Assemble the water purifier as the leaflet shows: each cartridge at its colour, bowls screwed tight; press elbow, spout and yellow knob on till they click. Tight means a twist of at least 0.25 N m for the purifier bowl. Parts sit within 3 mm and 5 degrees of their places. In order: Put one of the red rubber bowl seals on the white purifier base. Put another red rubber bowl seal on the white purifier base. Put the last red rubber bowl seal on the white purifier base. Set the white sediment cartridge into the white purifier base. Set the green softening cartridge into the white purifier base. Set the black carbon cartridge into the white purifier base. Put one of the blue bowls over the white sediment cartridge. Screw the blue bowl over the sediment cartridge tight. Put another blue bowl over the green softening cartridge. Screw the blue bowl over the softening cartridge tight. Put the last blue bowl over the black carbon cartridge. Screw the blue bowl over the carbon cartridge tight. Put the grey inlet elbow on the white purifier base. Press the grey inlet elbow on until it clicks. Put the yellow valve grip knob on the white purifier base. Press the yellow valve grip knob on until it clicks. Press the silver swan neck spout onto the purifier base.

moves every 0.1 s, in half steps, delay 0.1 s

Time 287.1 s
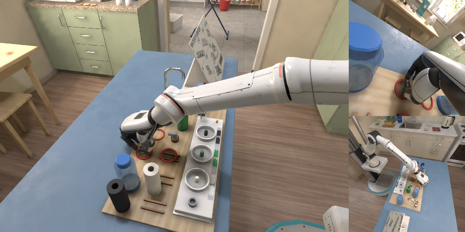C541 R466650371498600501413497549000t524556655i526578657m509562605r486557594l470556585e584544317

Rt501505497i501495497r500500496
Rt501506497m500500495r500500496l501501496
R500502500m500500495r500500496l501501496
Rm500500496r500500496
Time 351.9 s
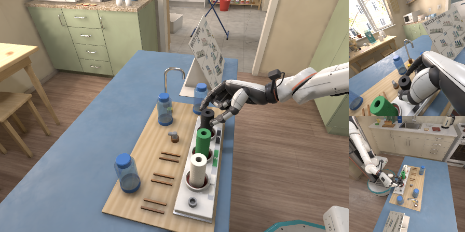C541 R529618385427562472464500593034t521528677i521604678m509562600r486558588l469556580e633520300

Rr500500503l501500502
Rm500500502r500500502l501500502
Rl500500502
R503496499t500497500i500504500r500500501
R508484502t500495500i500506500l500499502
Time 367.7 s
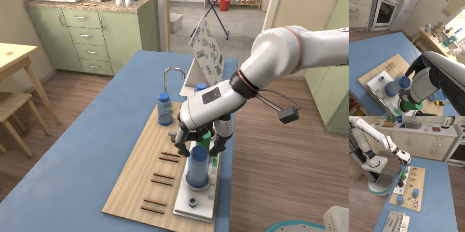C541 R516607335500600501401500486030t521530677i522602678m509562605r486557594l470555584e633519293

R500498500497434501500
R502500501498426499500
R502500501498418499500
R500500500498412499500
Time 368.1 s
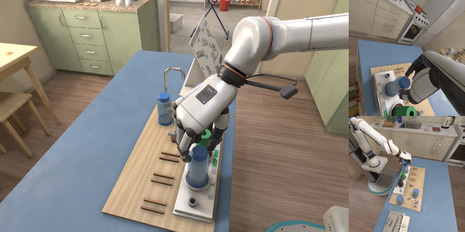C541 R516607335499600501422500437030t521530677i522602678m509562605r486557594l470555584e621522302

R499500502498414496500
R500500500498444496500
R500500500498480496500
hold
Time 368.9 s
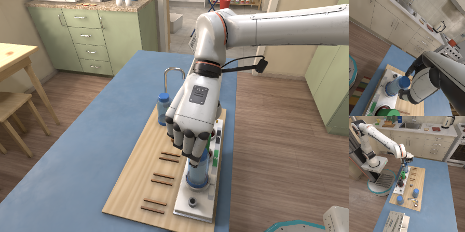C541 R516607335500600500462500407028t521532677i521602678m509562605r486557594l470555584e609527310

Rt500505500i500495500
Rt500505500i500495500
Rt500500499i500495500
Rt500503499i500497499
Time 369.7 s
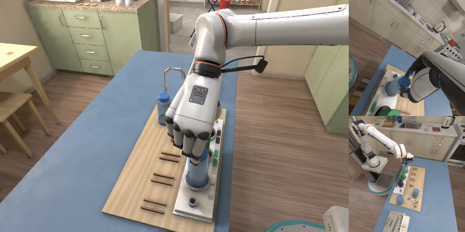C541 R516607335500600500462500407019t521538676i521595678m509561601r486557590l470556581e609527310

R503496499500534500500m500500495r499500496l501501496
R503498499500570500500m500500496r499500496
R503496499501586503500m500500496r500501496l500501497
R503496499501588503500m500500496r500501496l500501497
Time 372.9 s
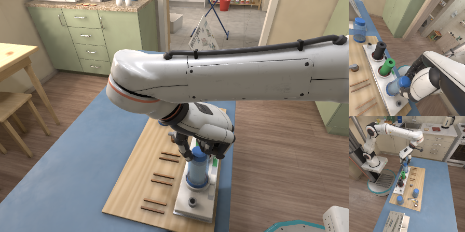C541 R516607335499600500593500536020t521538677i521596678m509564589r485560580l469559572e589535299

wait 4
R502494501
R502492501
hold
hold
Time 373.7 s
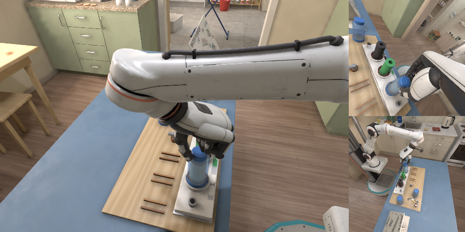C541 R516607335500600500593500536020t521538677i521596678m509564589r485560580l469559572e589536299

R503498499
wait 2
R502498501
R502496501500502500500t501507498i501493498
R502494501500506500500t500501500i500499500
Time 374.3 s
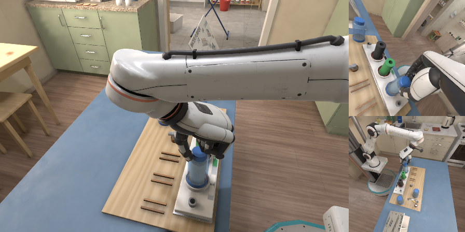C541 R516607335500600500593500536020t521538677i521596678m509564589r485560580l469559572e589536299

R501494503t500499500i500501500
R502494501500500500500t500499500i500501500
R502498501500480500500t500498500i500501500
R502500501500446500500t500497500i500502500r501500500l499500500
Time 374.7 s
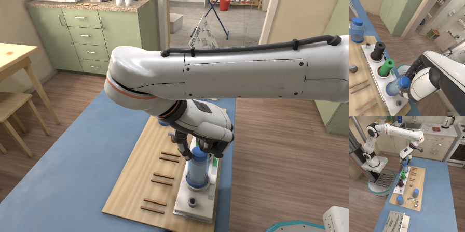C541 R516607336500600500593500536023t520537677i521598678m509564589r485560580l469559572e589535299

R503498499502420501500t500493500i500506500m500499505r501499502l500498503
R504496498502410501500t501495500i501505500m500498510r501499505l500499505
R504496498502408501500i501502500m500497511r500499505l501498508
R503498499501406503500i500499500m500500509r499498509l501498506
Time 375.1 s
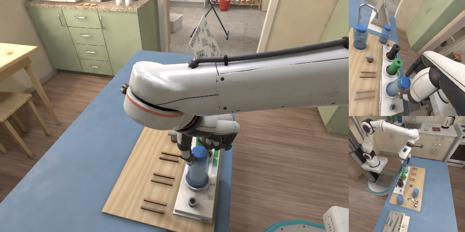C541 R516607336501600500557500582031t521531677i521604678m509562596r487559583l468558576e606526293

R503498499501406503500m500500506l501500504
R503496499501402503500r500499506l501500502
R504496498501402503500m499500502l501500502
R504496498501408505500r500500502
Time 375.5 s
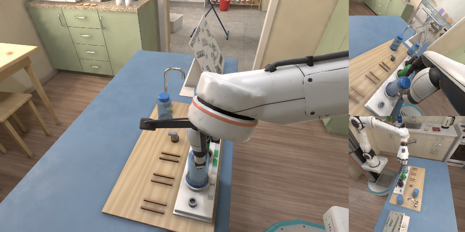C541 R516607336502600499487501599030t521530677i521603678m509561604r486557592l469557582e628520291

R503498499501414505500m500501501l500499502
R504498500500424504500r500500501
R504498500500438504500l501499501
R502496501500446504500
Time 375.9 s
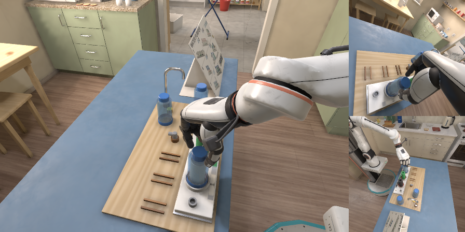C541 R516607335501600500432501574031t521530677i521603678m509562605r486557594l469555584e640519289

R502498501501450503500
R503498502499454502500
R502498501499456502500
R501498503499456502500
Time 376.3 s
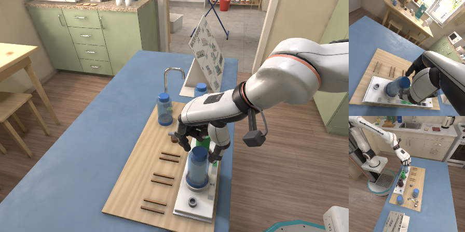C541 R516607335501600500410501543031t521530677i521603678m509562605r486557594l470555584e642519288

R502500501499458502500
R502500501499456502500
R502500501497454501500
R502500501497452501500
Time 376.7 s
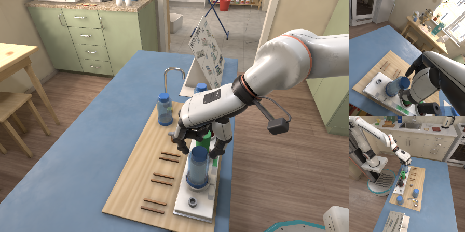C541 R516607335500600501401500511031t521530677i521603678m509562605r486557594l470555584e638519289

R500500500497448501500
R500498500497442501500
R502500501498438499500
R502500501498432499500
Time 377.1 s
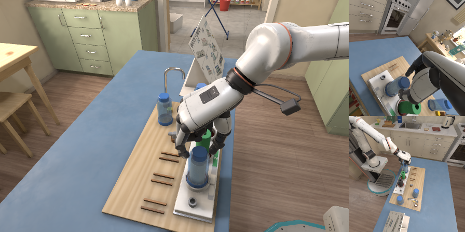C541 R516606335500600501405500469031t521530677i521603678m509562605r486557594l470555584e630520295

R500500500498422499500
R499500502497416498500
R500502500498412496500
R500502500498426496500
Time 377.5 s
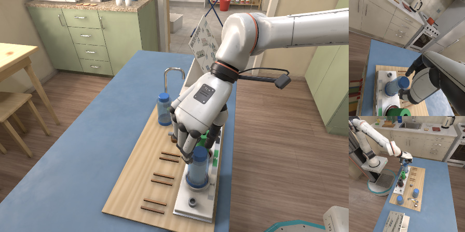C541 R516606336498600501439500421031t521530677i521603678m509562605r486557594l470555584e614525307

R500500500498460496500
R503500499498488496500
hold
hold
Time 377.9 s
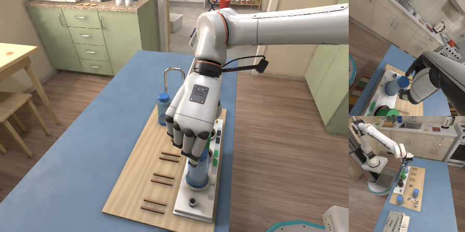C541 R516607336499600500462500407031t521530677i521603678m509562605r486557594l470555584e609527310

hold
hold
R502500497
hold
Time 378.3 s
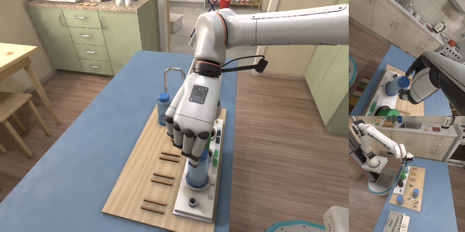C541 R516607335500600500462500408031t521530677i521603678m509562605r486557594l470555584e609527310

hold
hold
Rt500505500i500495500
hold
Rt500505500i500495500
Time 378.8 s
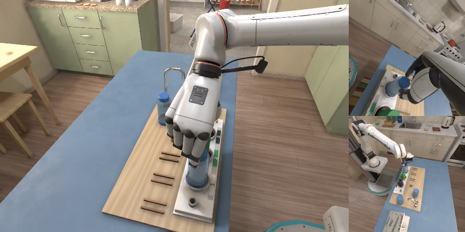C541 R516607335500600500462500408025t521534677i521599678m509562605r486557594l470555584e609527310

Rt500505500i500495500
Rt500499500i500495500
Rt500499500i500494500
Rt500504499i500497499
Rt501510498i501493498m500500498r500501497l500501498
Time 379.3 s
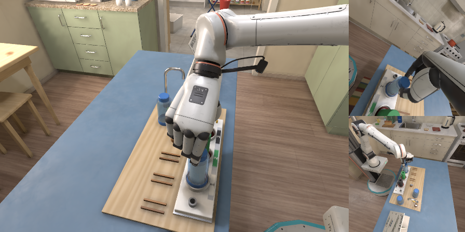C541 R516607335500600500462500408022t521535677i522595678m509562605r486557594l470555584e609527310

R502500501t501514497i502489497m500499495r500500496l501500496
Rt501514497i502488497m500500495r500500496l501501496
R503498499500514500500i501488497m500500495r500500496l501501496
R503498499500550500500m500500496r500500496l501501496
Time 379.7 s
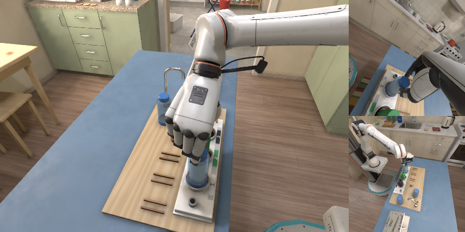C541 R516607335500600500458500409020t521537676i522594678m509562599r486557589l470556580e610527310

R503498499500578500500m500500496r500501496l500501497
R503498499501586503500m500500496r499501496l500501497
R503498499501584503500m500500496r499501496l500501497
R503498499502578504500m500500496r499501496l500501497
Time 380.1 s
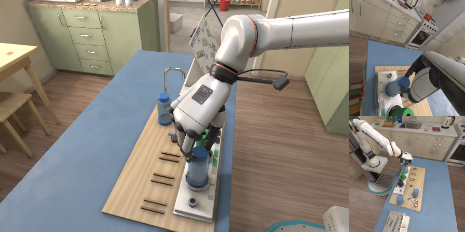C541 R516607335501600499414501450020t520537676i522594678m509562594r486558583l470558575e625521299

R503498499502570504500m500501496l500501497
R504498498502564504500r500502498
R504498498502558504500m500502498l500501499
R504498498502552501500
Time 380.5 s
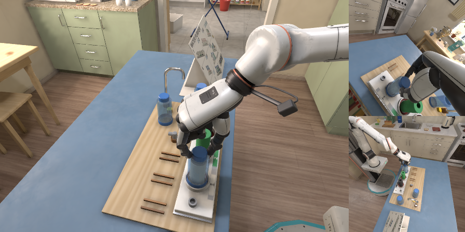C541 R516607335500600499400500497021t520537676i521594678m509563590r486559580l469559572e636519291

R501498498502548501500t504513497r499502499
R501498498502546501500
R501498498502544501500
R501498498503542499500
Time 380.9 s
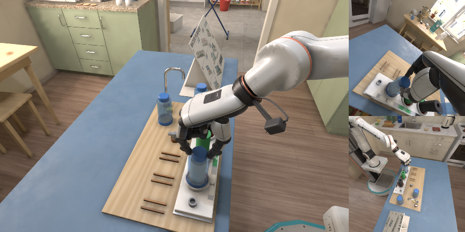C541 R516607335500600499405500532021t521537676i521595678m509564589r485561580l469560572e641519288

R502498497503542499500
R499498497502544501500
R499498497500548500500
R499498497501550498500
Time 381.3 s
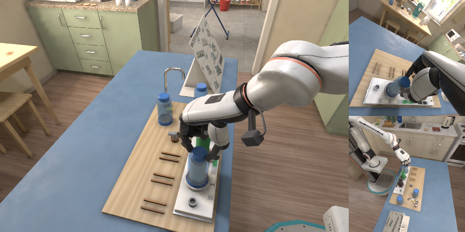C541 R516607335499600499422500562021t520538676i521595678m509564589r485561580l469560572e642519288

R499498497501554498500
R499498497501566498500
R499498497501578498500
R498496499501588498500
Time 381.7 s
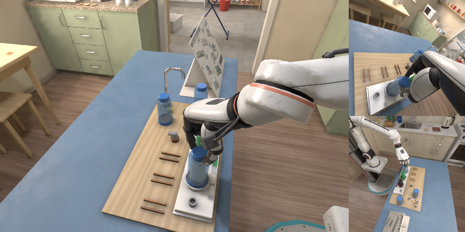C541 R516607335499600499461500592021t521538676i521595678m509564589r485561580l469560572e635519290

R498496499499594497500
R498496499499596497500
R498496499500598496500
R498496499498596496500
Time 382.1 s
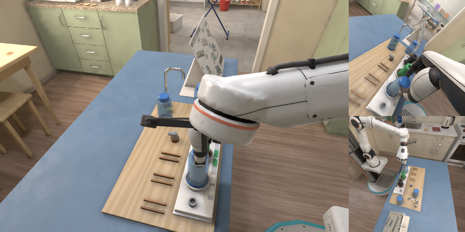C541 R516607335498600500532500595021t521537676i521595678m509564589r485561580l469560572e613523292

R498496499498592496500
R500496500498590496500
R500496500498594499500
R500496500498578499500
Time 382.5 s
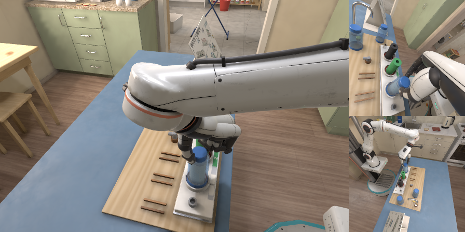C541 R516607335499600501586500551021t521538676i521595678m509564589r485561580l469560572e593532297

R498496499498540499500
R500496500
Rt502511498
R500496500
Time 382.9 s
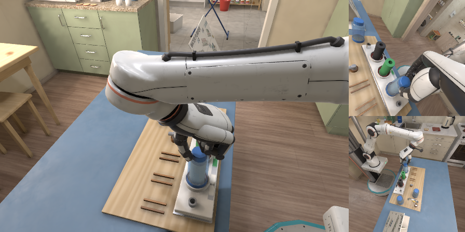C541 R516607335500600501594500535021t522538676i521596678m509564589r485561580l469560572e589535299

R500496500497502501500t501506499i501493499
R500496500499506502500t500501500i500499500
Rt500499500i500501500
R500500500500498500500t500498500i500501500
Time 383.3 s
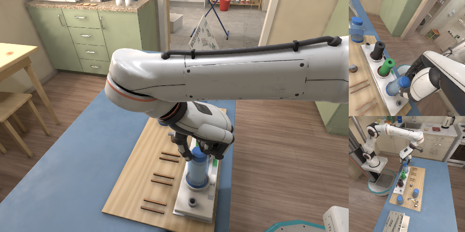C541 R516607335500600500594500533022t521537677i521598679m509564589r485561580l469560572e588536299

R502502501500476500500t500497500i500501500
R502502501500440500500t500497500i500501500
R503498499500414500500t500495500i500504499m500498505r500499502l500499502
R503496499502408501500i500505499m500499508r500499505l501497507
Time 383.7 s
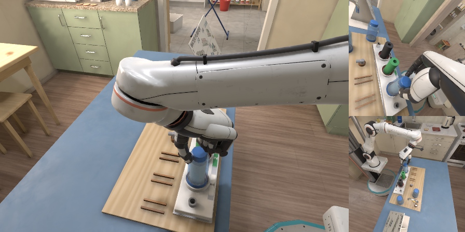C541 R516608335501600499575500567027t521534676i521600678m509564590r485561580l468559573e596530295

R503496499501406503500i500503500m499499508r500498505l501498505
R503496499501406503500m499500509r500498509l501498507
R503496499502406504500t500499500i500499500m500499507l500500504
R503496499502402504500m500500503r500499506l501500502
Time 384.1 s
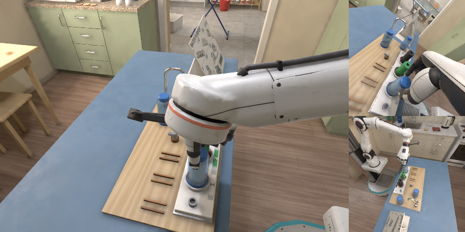C541 R516608335501600499512501599031t521531676i521604678m509562602r486558590l469556581e618522291

R503496499501404503500i500499500m500500503l501500502
R504496498501410503500r500500502
R504496500501416505500r500500501l500500502
R504496500501426505500l500499502
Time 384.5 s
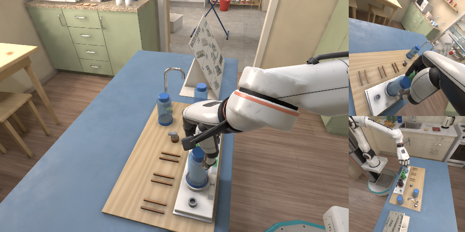C541 R516608335502600500446501584031t521531676i521603678m509562605r486557593l469556583e636519290

R503496502500440504500
R502496501501448503500l501499501
R503498502501452503500l501500500
R503498502499454502500
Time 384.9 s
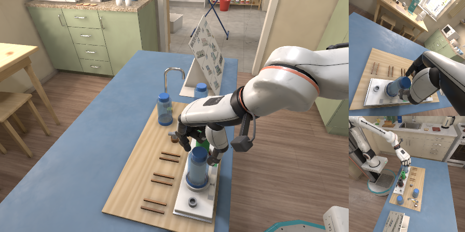C541 R516608335501600501416500554031t521531676i521603678m509562605r486557594l470555585e642519288

R501498503499456502500
R501498503499458502500
R501498503499458502500
R502498501499454502500
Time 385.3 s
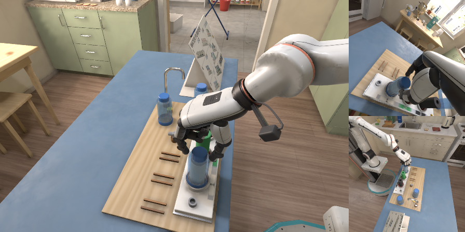C541 R516608335501600501403500523031t521531676i521603678m509562605r486557594l470555585e640519288

R502500501497452501500
R502500501497452501500
R499498502497448501500
R500498500497442501500
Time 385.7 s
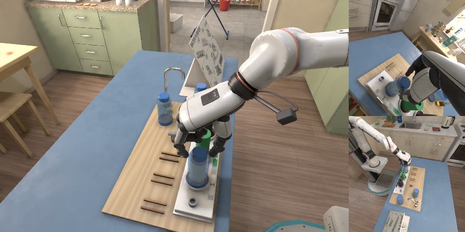C541 R516608335500600501401500485031t521531676i521603678m509562605r486557594l470555585e634519292

R502500501498438499500
R502500501498430499500
R500500500498420499500
R501500503498416499500
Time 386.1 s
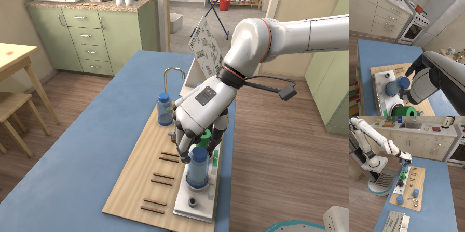C541 R516607335499600501422500437031t521531676i521603678m509562605r486557594l470555585e622522301

R502500501498412496500
R500502500498426496500
R500502500498464496500
R503500499498490496500
